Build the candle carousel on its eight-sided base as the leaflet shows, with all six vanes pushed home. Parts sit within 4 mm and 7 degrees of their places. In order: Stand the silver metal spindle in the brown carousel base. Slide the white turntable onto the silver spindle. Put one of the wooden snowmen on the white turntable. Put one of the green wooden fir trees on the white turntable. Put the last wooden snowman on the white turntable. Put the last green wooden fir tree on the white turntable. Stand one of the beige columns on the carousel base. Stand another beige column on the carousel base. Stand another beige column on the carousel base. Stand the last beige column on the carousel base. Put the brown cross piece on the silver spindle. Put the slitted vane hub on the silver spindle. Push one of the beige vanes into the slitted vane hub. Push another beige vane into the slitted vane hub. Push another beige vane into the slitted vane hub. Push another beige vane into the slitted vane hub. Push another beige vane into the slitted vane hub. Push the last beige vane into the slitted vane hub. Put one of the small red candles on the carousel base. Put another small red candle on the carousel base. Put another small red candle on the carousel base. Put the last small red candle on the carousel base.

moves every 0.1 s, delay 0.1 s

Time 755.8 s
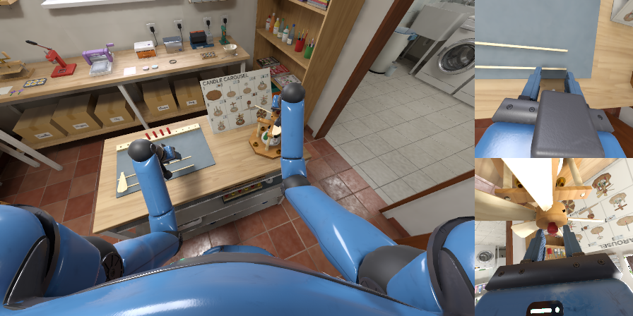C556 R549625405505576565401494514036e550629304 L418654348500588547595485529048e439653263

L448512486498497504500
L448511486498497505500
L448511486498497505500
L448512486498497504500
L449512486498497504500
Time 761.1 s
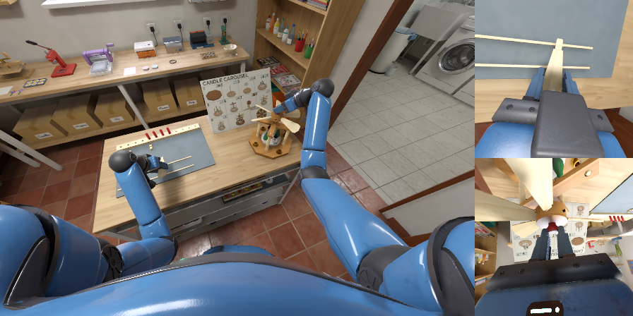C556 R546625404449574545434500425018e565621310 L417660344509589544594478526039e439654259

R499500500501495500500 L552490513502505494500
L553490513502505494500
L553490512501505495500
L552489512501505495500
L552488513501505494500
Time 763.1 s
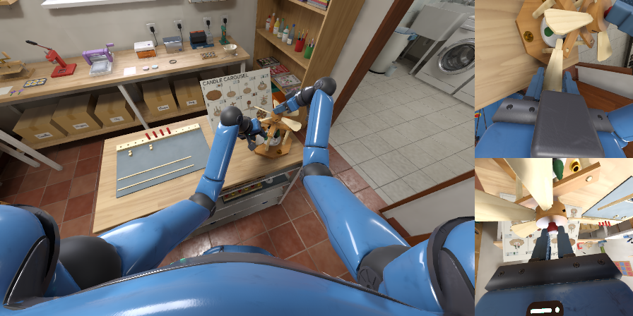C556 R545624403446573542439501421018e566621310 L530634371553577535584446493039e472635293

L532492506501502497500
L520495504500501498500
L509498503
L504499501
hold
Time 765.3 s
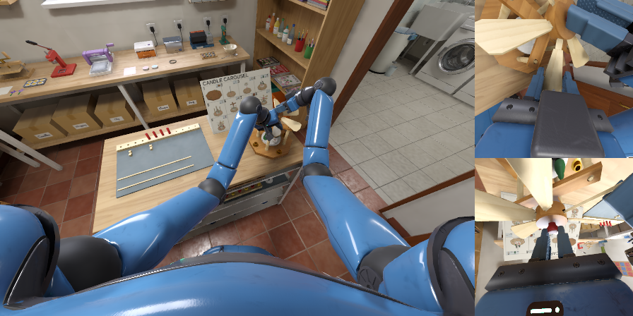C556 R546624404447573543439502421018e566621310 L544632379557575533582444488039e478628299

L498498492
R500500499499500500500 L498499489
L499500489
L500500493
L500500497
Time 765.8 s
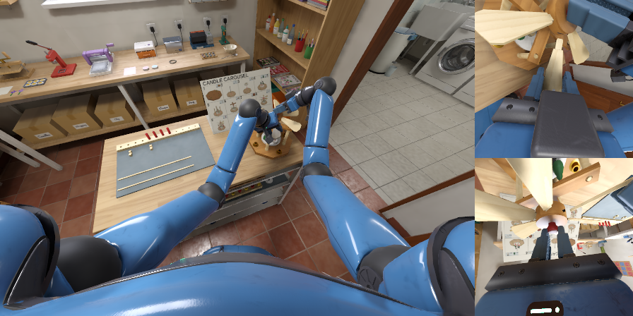C556 R546624404446573542439501421018e566620310 L543631374557575534582444488039e477631296

L500500499
hold
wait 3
L500502501501500502500
L500503503502500503500
L501502504
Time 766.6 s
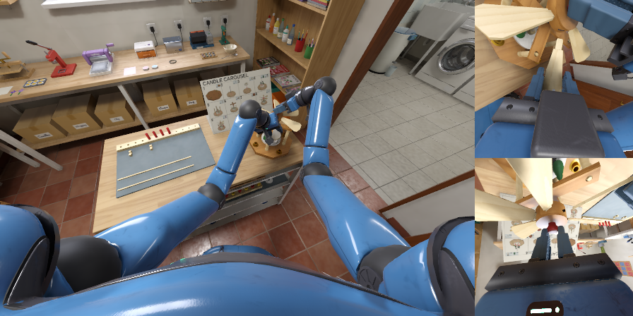C556 R546624404446573542439501421018e566620310 L543632375555576535583446487039e478631295

L501501505
L500500505
L500499504
L501499504
L501500504
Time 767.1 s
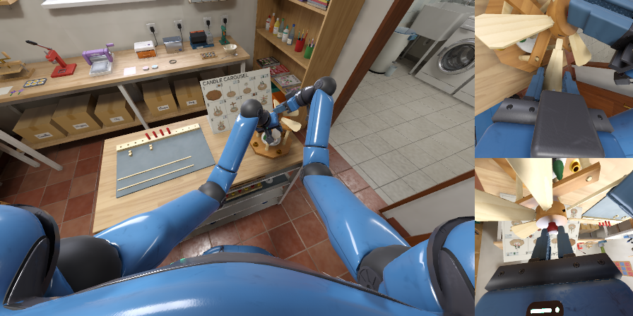C556 R546624404446573542439501421018e566620310 L544632377555576536583446487039e478630297

L501500505
L501499506
L500499504
hold
hold
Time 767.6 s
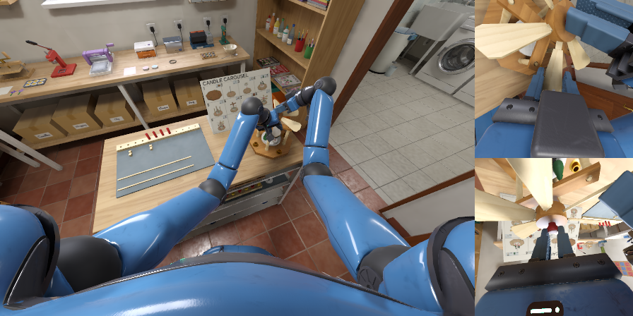C556 R545624404446573542439501421018e566620310 L544632379555576535583446487039e478628298

hold
L499499503500501500500
L499499506500503500500
L499499507
L500500506
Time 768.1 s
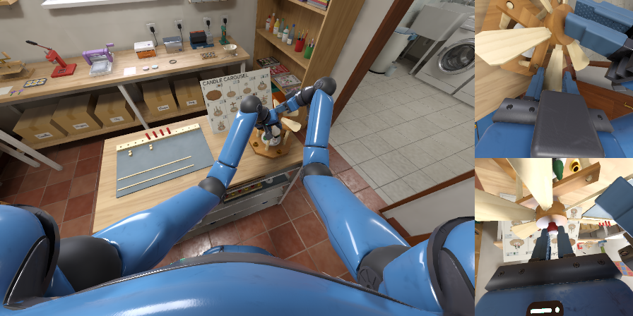C556 R546624404446573542439501421018e566620310 L544632381556576534583446484039e478627300

L500500504
L500500502
L500500502
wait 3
R500500498499500500518 L500500501500500500510
L500500501500500500509
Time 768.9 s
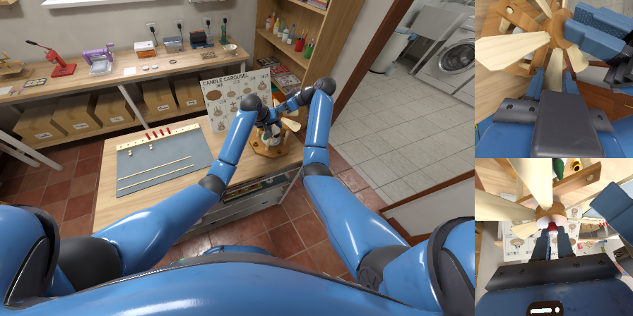C556 R546624404447573542439501421018e566621310 L544632383556576533582446484039e478626301

L500499501500499500500
hold
hold
hold
hold
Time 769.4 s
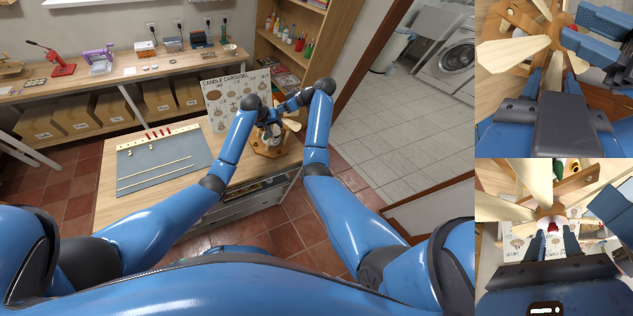C556 R546625403447574542439500421036e566621310 L544632383556576534583446485048e478626301

L500500500
L500500500
hold
hold
hold
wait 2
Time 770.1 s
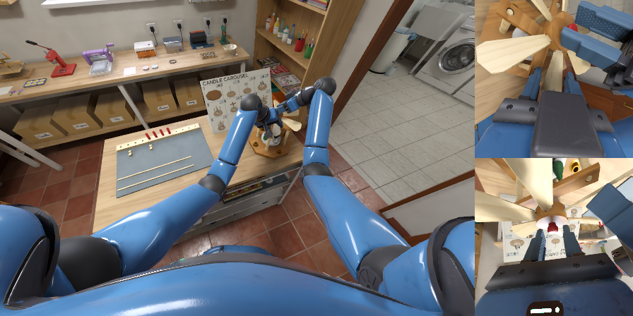C556 R546625403447574542439500421036e566620310 L544632383556576534583446485048e478626301

R500492500 L494492496
R500485500 L486484492500500500478
R499480500 L476481492501498499500
R500477499501500500504 L466483493502496499500
R504476496503499499500 L456487493502495500500
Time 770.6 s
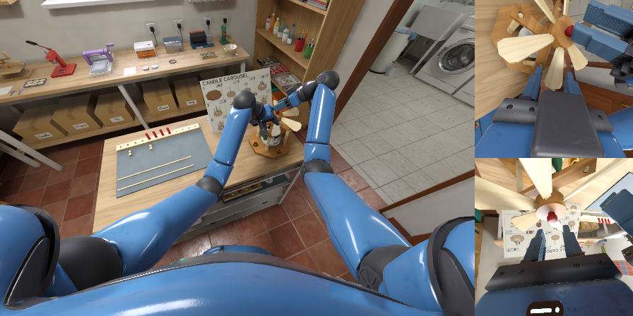C556 R546617403447573542439501421036e566617312 L534625380556574537583445486031e474629300

R510477491504499499500 L449490494503495500500
R520484481506500499500 L445493496503495500500
R528494470507500498500 L444495496503495500500
R531505463507501498500 L445497496503495501500
R528514459506501498500 L444498497504494502500
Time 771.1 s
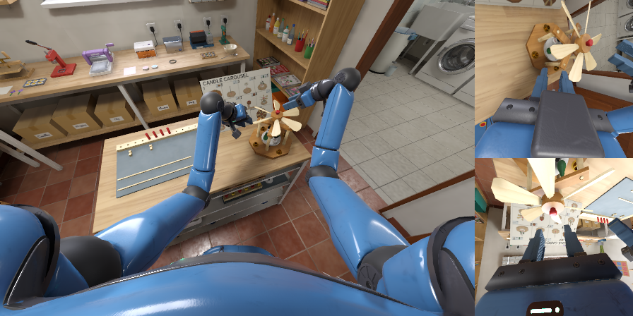C556 R557611391449570551439512422040e572625305 L505621377551572547584446491026e461636296

R524522458504502497500 L443500498504494502500
R519527458503503497500 L443502497503495502500
R516531458502504497500 L443503497503495502500
R513533458501504497500 L443503498503495503500
R510534458499505496500 L444504498503495503500
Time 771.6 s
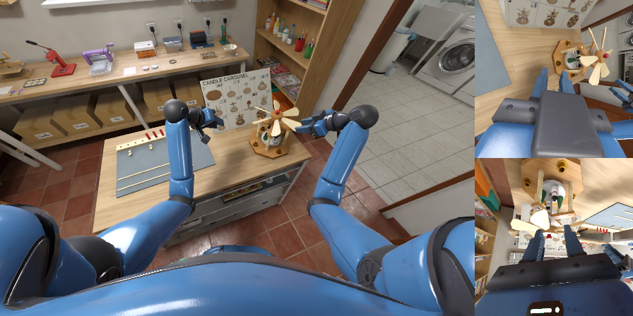C556 R568625368457569558435520427040e573642283 L473622375544570556586450496026e447641290

R508535457497506496500 L444506498503495503500
R505536457496506496500 L444507498503495504500
R503536458495506496500 L444508498503495505500
R499536458494507497500 L444509498503495505500
R495536458493508497500 L444509498504495505500
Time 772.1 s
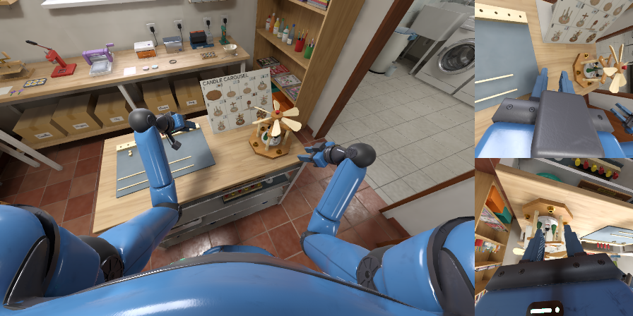C556 R570645345469576557428520434040e563654258 L442626374533570564590456501026e436644284

R491534458491508496500 L444509499504494505500
R489533457490507496500 L444509499503494505500
R488533456489507497500 L444509500503495506500
R487533456488508497500 L444509500503495506500
R488532456488507497500 L444509500503495507500
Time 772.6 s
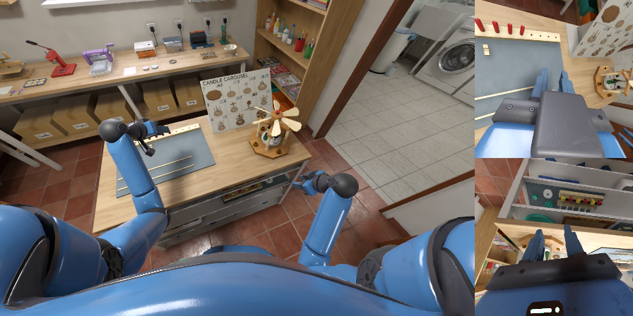C556 R565663321482587546419513442040e552656232 L411631373520568571593465507026e427645279

R489531454487506497500 L444508500503495507500
R491531453486506498500 L443507501503495507500
R493531452485506498500 L443507502503495507500
R494529451485505498500 L444507502502494508500
R495528451485504498500 L443506502502494508500
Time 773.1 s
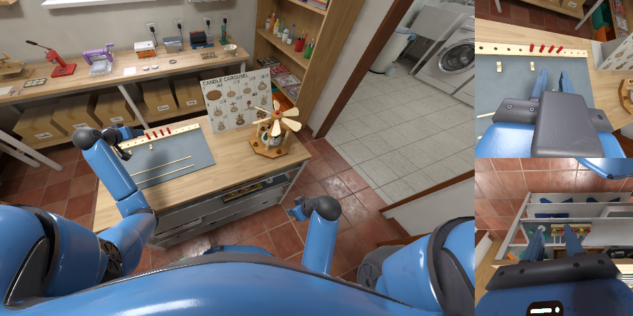C556 R560682292491598520413502450040e547651209 L377636374502566575597479515026e418643278

R495527450484503498500 L443505502503495508500
R495526449483502498500 L443504502503495508500
R495524448484500498500 L443503503503494508500
R494522447484498499500 L443502504503494509500
R494521447484496500500 L446502504503494509500
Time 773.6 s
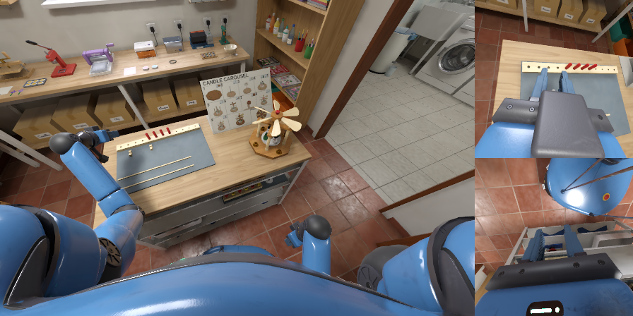C556 R557694267494600493413492452040e545643193 L348638375487561578597491523026e407638279

R494520448484495499500 L450501503502495508500
R494518449485493499500 L462500502501496506500
R495515453487492500500 L476500502501497504500
R496511465491493501500 L489499502501498503500
R497507477494494501500 L497499501
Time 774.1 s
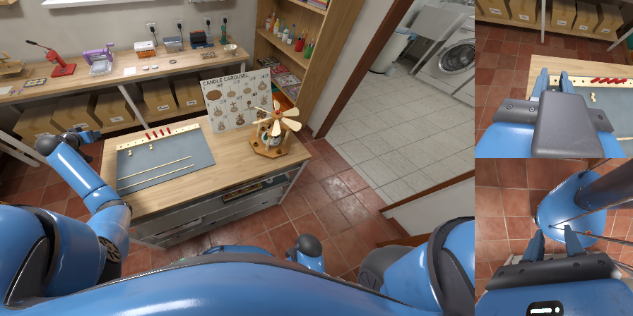C556 R555704241497595468419479445040e550636181 L330639376476557578596500529026e401633281

R498503489
R499500497
hold
hold
B501499500
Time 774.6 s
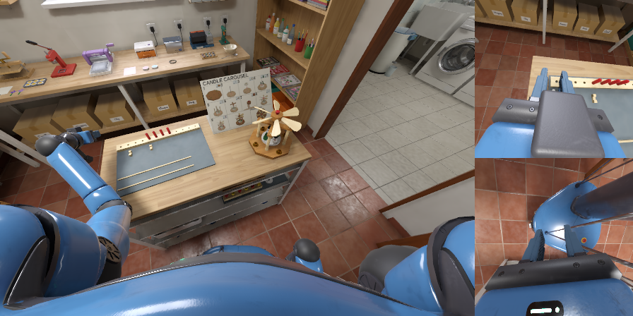C556 R554704238498594466421478443040e552634180 L330639376476557578596500529026e401633281

B504494498
B510483495
L502499501500500500500 B517471492
R504501502499500500500 B523462489
B527455487
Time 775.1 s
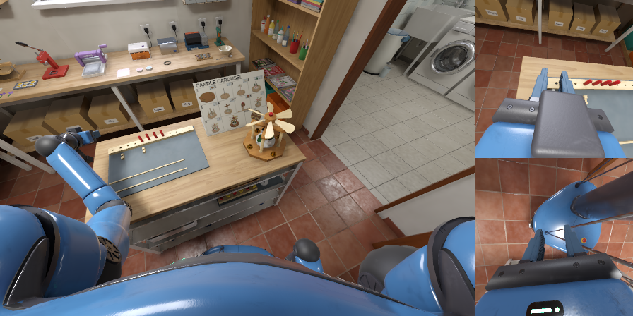C555 R555704239499594466421478443040e553635181 L330639376476557579596500529026e401633281

R501501501 B530449486
B530448485
B529450485
B527454487
B523460489
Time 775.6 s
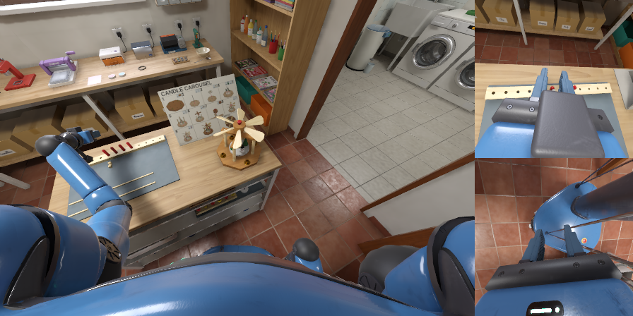C556 R554704238498594465421478444040e552635180 L330638376476557578596500529026e400633280

B518470491
B512481494
hold
hold
hold
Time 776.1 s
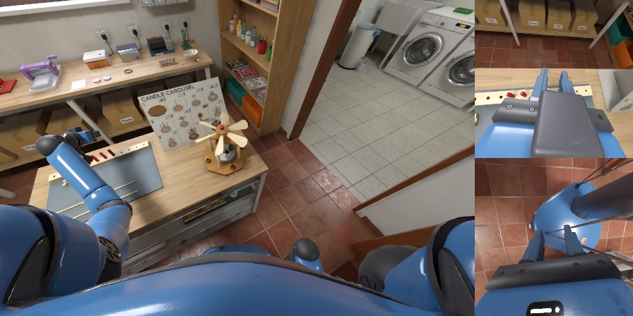C556 R554704238498594465421477444040e552635180 L330639376476557578596500529026e400633280

hold
hold
hold
hold
hold
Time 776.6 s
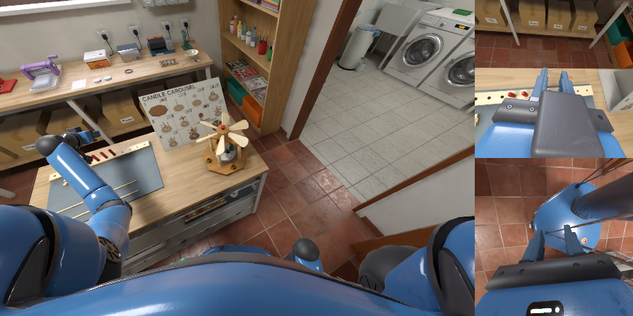C556 R554704238498594465421478443040e552635180 L330638376476557578596500529026e400633280

hold
R500502500 L500502500
R501509500e500509500 L501508500e500509500
R501516500e500517500 L501516500e500517500
R500518500e500521500 L500519500e500520500
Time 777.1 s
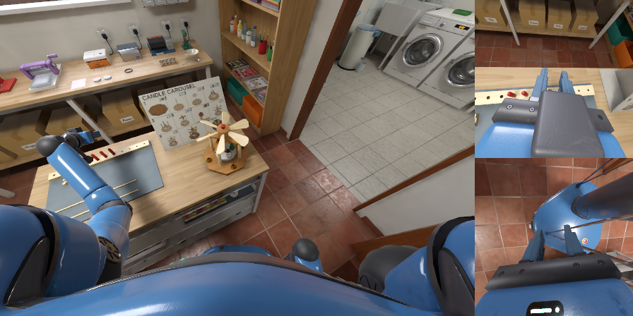C556 R554705238499594465421478443040e552635180 L330639376476557578596500529026e401633281

R499515500e500517500 L499515500e499516500
R500509500e501510500 L500508500e500509500
hold
R500500500
hold
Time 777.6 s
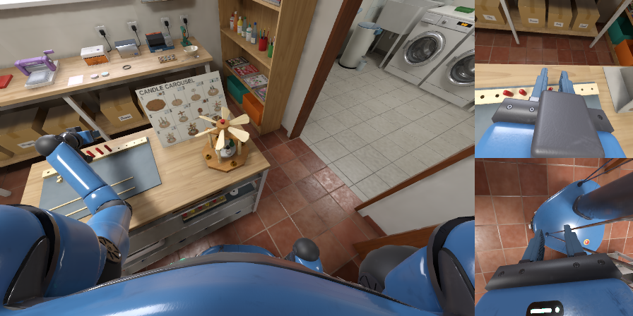C556 R554704238499594465421478443040e553635180 L330638376476557579596500529026e401633281

R500500500
hold
L500505500
L501510499
L502516499
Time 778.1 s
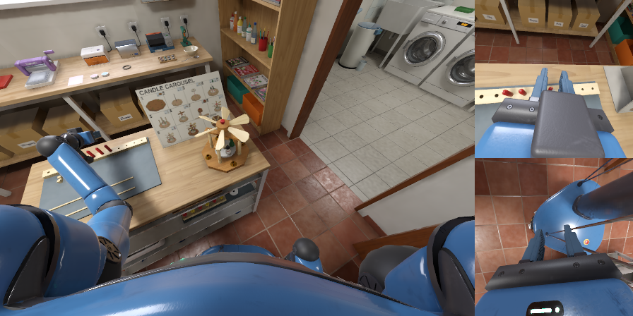C556 R554704238499594465421478443040e553635180 L330641376476557578596500529026e401634280

L502521499
L502520499
L502514499
L501508499
L501504499
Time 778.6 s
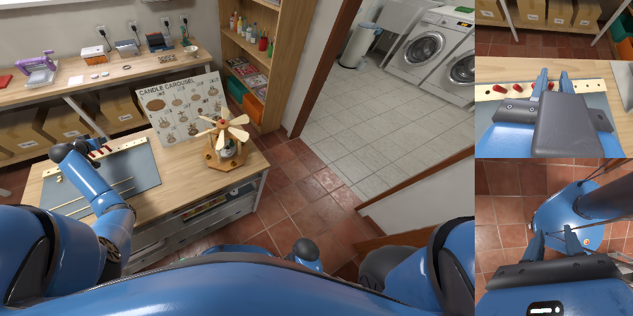C556 R554704238499594465421478443040e553635180 L331649375476557579596500529026e404636278

hold
hold
L500500500
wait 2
L500505500
L500510499
L500514499
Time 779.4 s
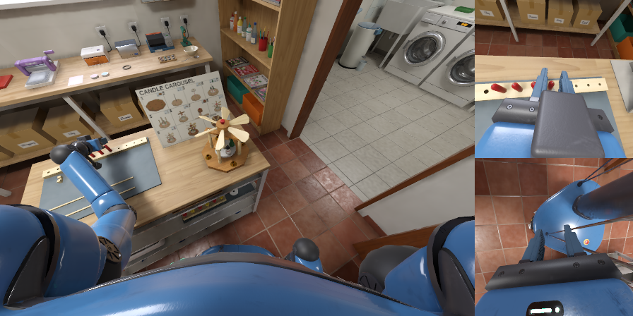C556 R554704238498594465421478443040e553635180 L331652375476557578596500529026e404637278

L500516499
L500514500
L500510500
L501506500
hold
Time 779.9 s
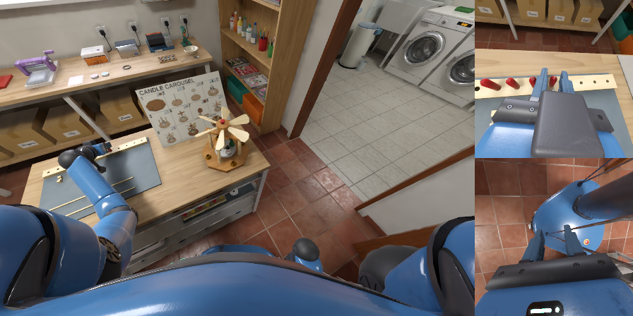C556 R554704238498594465421478443040e553635180 L331659375476557578596500529026e405638277

hold
L500499500500500500474
hold
hold
hold
hold
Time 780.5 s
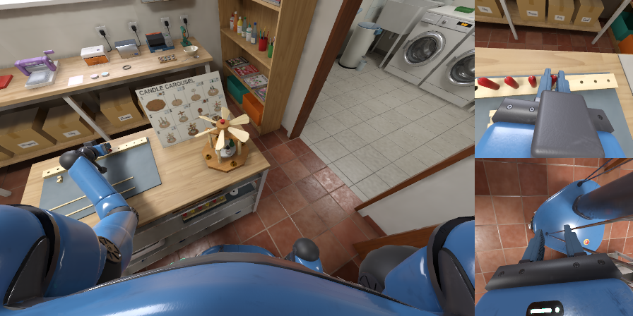C556 R554704238498594465421478443040e553635180 L331659375476557579596500529012e405638277

hold
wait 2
L500486500
L501473499
L509473498500501499500
L520480497501503499500
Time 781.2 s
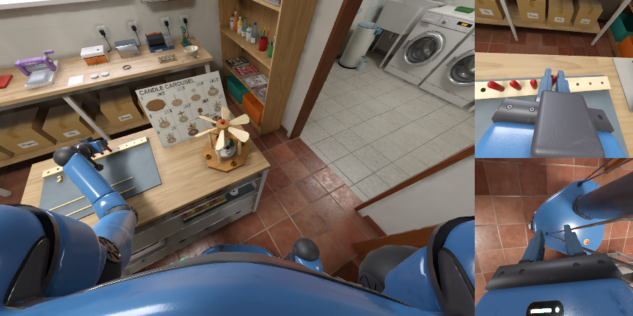C556 R554704238499594465421478443040e553635180 L334649374477557579596499528012e405637277

L536487496501504500500
L548493495501505499500
L554497494501507499500
L556499492501507500500
L557501492501507500500
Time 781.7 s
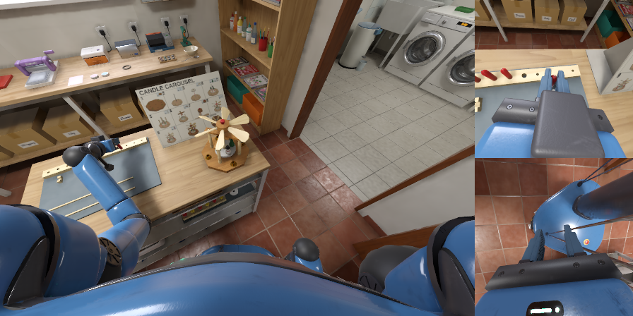C556 R554704238499594465421478443040e553635180 L358646371485556582598499519012e418646271

L557501493500507500500
L556499493500507500500
L556498493500507500500
L557497492500508500500
L557496492500508500500
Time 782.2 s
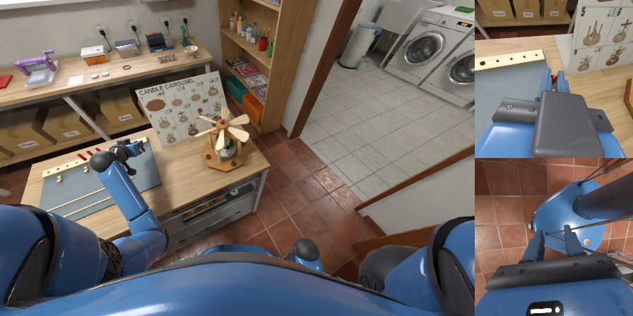C556 R554704238499594465421478443040e553635180 L389645367495556583600499507012e432653262

L556496494500507500500
L556497495500507500500
L557498495500508500500
L557499496500508500500
L556500498500508500500
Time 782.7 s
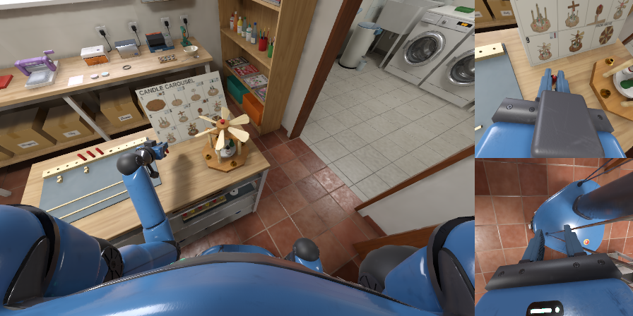C556 R554704238499594465421478443040e553635180 L420644364506556583600500493012e441655254

L556502500499507500500
L556505501499507500500
L556507502500508500500
L553508503500507500500
L548509503499506499500
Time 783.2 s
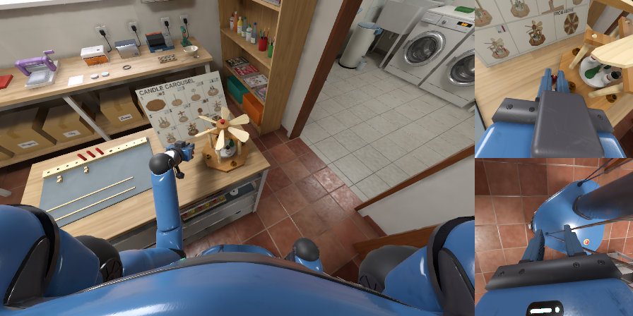C556 R554704238499594465421478443040e553635180 L453647366517557581598500479012e446656250

L536507502499505499500
L522504502500503500500
L511503501500502500500
L504501500
L501500500
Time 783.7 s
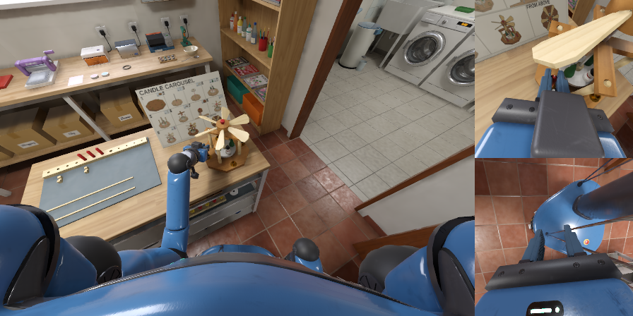C556 R554704238498594465421478443040e553635180 L462649366521557579597500475012e447656250

L501500500
hold
hold
hold
L499503500
L500506501
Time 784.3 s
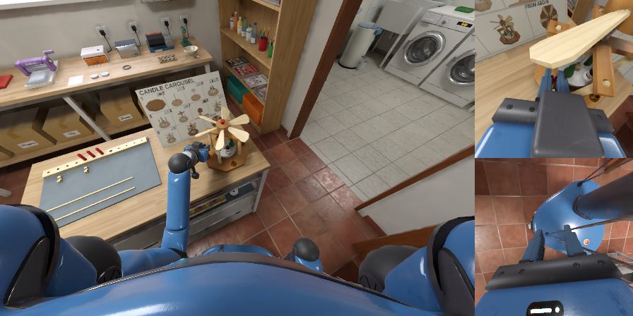C556 R554704238498594465421478443040e553635180 L462650366521557579597500475012e447656250

L500505501
L500504500
L500505500
L500506500
L500507500
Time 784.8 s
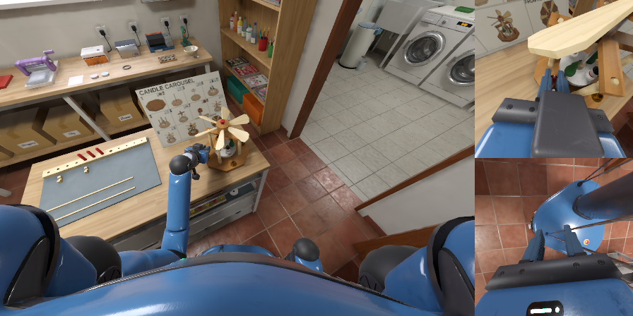C556 R554704238498594465421478443040e553635180 L462653366521557579597500475012e447656249

L500509500
L500507500
L500504500
hold
hold
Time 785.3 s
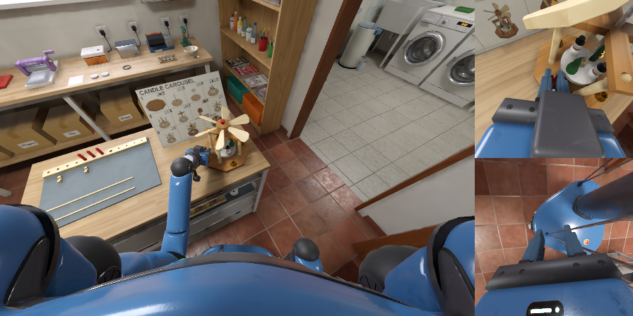C556 R554704238498594465421478443040e553635180 L462656366521557580597500475012e447656247

L500500500500500500514
hold
hold
hold
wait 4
L498494492
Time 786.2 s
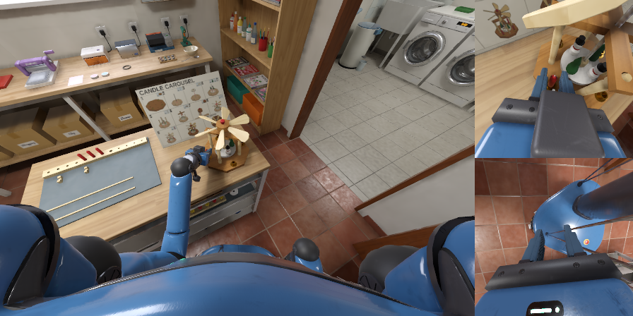C556 R554704238498594465421478443040e553635180 L462656366521557580597500475026e447656247

L494488484
L486486483500496499500
L476487486500490498500
L462490492500485498500
L451493497501482499500
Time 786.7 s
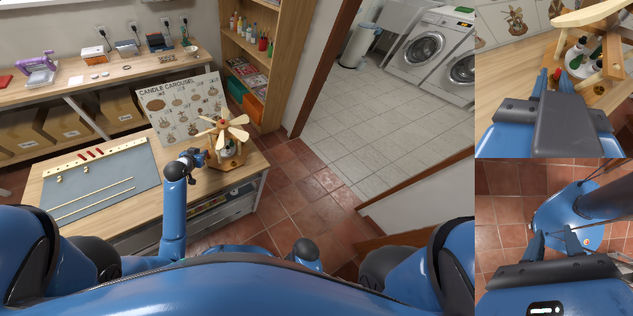C556 R554704239498594465421478443040e552635180 L454650359514557581599498485026e446656242

L445495501501479500500
L444496503500478500500
L444498504500478500500
L443499504501477501500
L443499505501477501500
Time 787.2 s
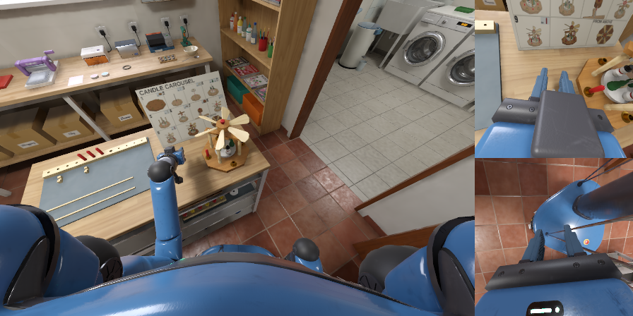C556 R554704238498594465421478443040e552635180 L424648360482556581597497524026e446656245

L444499505501478501500
L444500506500478502500
L444501506500478502500
L445501506501479502500
L446501505501480502500
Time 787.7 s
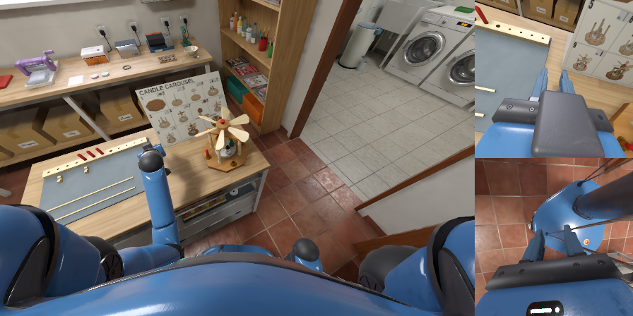C556 R554704238498594465421478443040e552635180 L393648362450554567579498561026e442655257

L446501505500481502500
L446501506500482502500
L446501506501482501500
L447502506501483501500
L447502506500485501500
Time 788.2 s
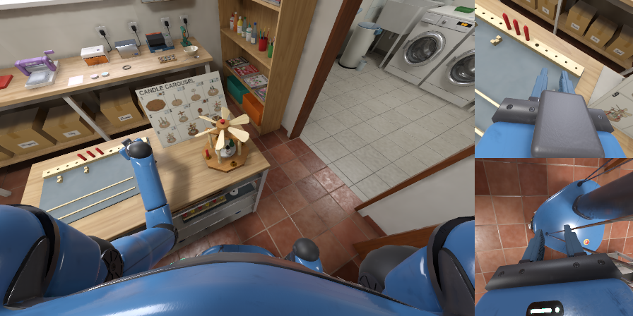C556 R554704238498594465421478443040e552635180 L363649365428552546554499584026e433650272

L447501505500486501500
L448501505500487501500
L449501506500488501500
L451500505500489501500
L456500504500491501500
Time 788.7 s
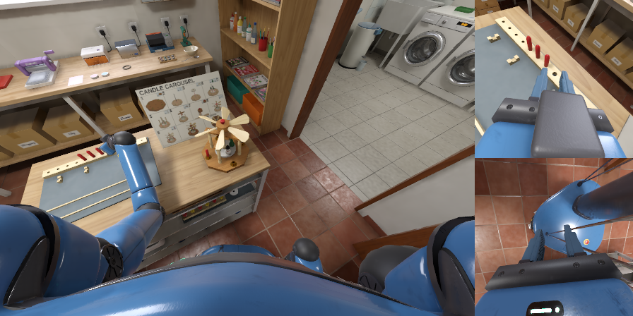C556 R554704238498594465421478443040e552635180 L335650368418551527531500595026e420640286

L469500504500494501500
L481500503500497500500
L490500501
L495499500500499500500
hold
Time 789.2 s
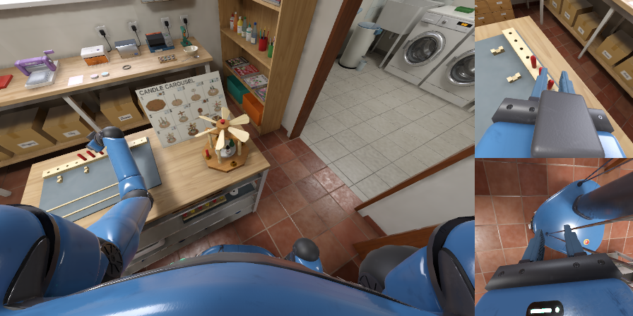C556 R554704238498594465421478443040e553635180 L322650368416550520523500597026e414634291

hold
hold
hold
hold
L500505501
L500510501
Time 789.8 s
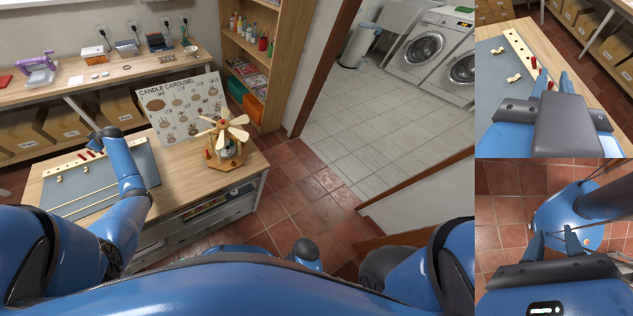C556 R554704238498594465421478443040e553635180 L322651369416550519522500597026e414634291

L500514500
L500516500500501500500
L500514500
L501511499
hold
